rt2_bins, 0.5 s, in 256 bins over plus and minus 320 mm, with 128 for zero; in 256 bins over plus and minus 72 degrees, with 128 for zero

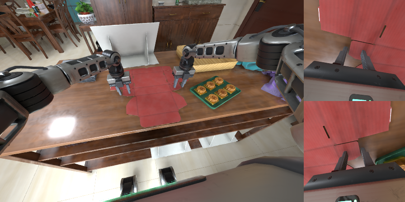R 554 -277 14, 0 7 -100, -3 -100 -7, 41. L 562 57 14, 0 -7 -100, -2 -100 7, 42. Base. Head -12 50. Camera 114 -15 440, 63 -13 -77, -20 -98 0

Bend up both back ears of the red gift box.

0 128 130 129 129 127 129 162 128 126 129 127 128 128 161 128 128 128 128 128
